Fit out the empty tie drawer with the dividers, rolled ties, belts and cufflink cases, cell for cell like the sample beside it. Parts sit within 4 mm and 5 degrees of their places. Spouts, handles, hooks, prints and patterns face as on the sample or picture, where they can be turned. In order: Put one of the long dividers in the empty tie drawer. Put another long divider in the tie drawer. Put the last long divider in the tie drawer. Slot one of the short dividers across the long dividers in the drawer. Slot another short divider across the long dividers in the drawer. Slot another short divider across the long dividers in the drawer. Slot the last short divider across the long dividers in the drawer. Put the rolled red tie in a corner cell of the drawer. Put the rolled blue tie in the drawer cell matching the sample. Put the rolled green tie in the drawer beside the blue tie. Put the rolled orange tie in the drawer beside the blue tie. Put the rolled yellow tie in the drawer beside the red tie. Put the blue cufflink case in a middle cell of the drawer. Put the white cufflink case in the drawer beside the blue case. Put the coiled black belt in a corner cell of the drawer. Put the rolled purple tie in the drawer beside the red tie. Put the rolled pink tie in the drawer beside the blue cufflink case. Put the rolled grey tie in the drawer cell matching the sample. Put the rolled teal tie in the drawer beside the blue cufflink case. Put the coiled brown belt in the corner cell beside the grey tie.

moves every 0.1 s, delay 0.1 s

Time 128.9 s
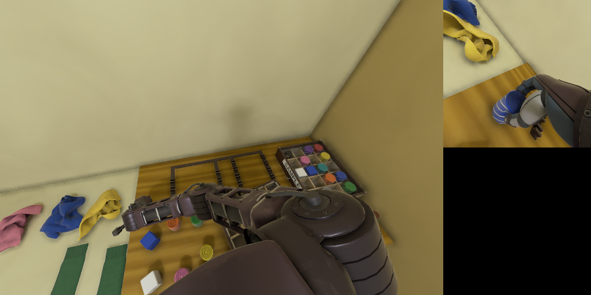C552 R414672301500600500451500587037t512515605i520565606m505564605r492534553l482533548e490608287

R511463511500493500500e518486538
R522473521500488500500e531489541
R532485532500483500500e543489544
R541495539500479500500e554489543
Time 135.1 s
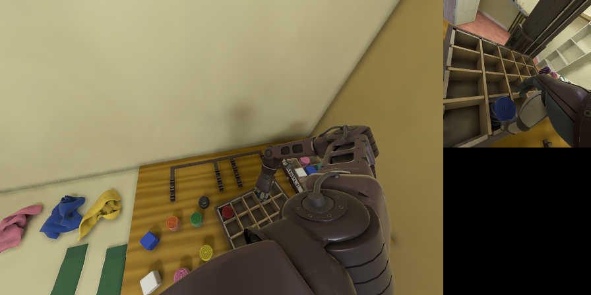C552 R548664318500600501465501406060t513503604i521576605m505576605r492534556l482533550e582572310

R447499483499506500500e487505510
R440501480500507500500e482509512
R436502477500507500500e477513513
R435501477500507501500
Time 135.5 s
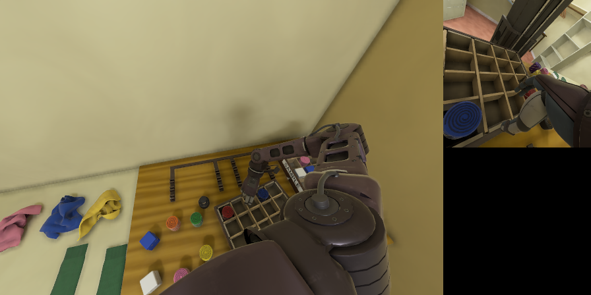C552 R529663311501600500458501409061t513503604i520577605m505576606r492534556l482533550e578574314

R434501477500507501500
R434501477500508501500
R435502477500508500500
R436502477500508500500e457515512
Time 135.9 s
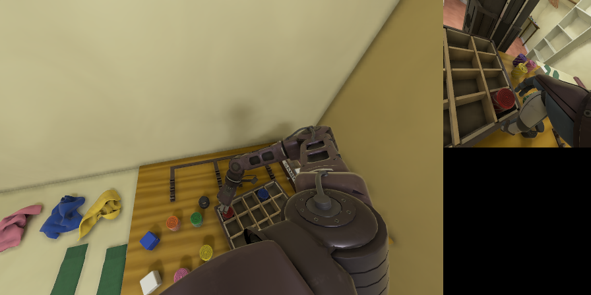C552 R504663303500600500450501414061t513503604i520577605m505576606r492534556l482533550e565581319

R438501478500507500500
R445502480500506501500
R455504483500505501500
R469508488500504500500
